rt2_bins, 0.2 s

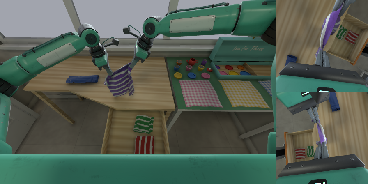R 598 30 1023, 1 44 -90, 100 -1 1, 2. L 587 152 982, 4 -21 -98, -98 -21 1, 3. Base. Head 0 52. Camera 131 1 1395, 61 0 -79, 0 -100 0

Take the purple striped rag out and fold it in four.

0 126 129 136 120 128 128 255 127 126 127 113 124 107 252 128 128 128 128 128
